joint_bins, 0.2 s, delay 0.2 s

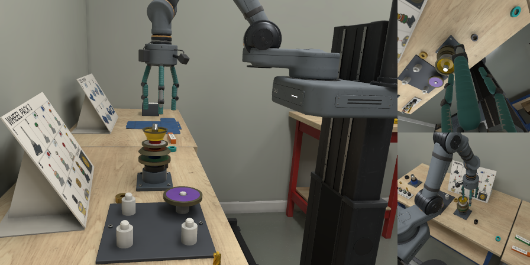R joints 25 -11 23 124 -10 38 -24, 498 -137 230, 1 0 -100, 0 -100 0, 88. Torso joints 934. Base. Camera 535 909 403, -15 -96 -23, -99 15 4

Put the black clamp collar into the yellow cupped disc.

136 132 150 127 134 103 123 176 128 128 128 128
